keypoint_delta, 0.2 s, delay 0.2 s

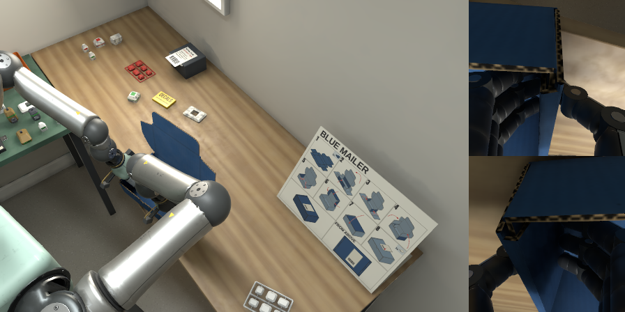R -172 1165 647, 27 95 17, -75 10 65, 20, tips 0 -19 143, 23 20 145, 0 18 145, -23 17 145. L -339 1169 786, 20 95 23, -76 0 66, 3, tips 0 11 143, 23 -10 145, 0 -10 145, -23 -9 146. Base. Camera 1200, 0 80 60, 100 0 0

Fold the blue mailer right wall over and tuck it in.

R517499486456506537484496510t500513496i500490498m500491498r500493499 L501501500502499497495500503t500470480i500512495m500517492r500512496 B500500500
